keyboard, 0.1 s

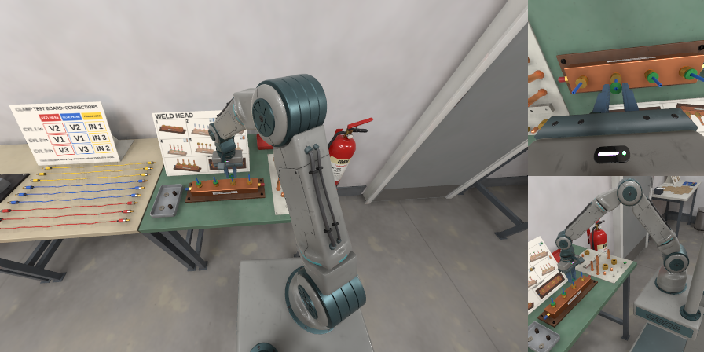R -139 573 493, 0 100 0, -100 0 -7, 21. Base. Head -2 50. Camera 678, 0 76 65, 100 0 0

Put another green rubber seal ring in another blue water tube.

> f9 x21
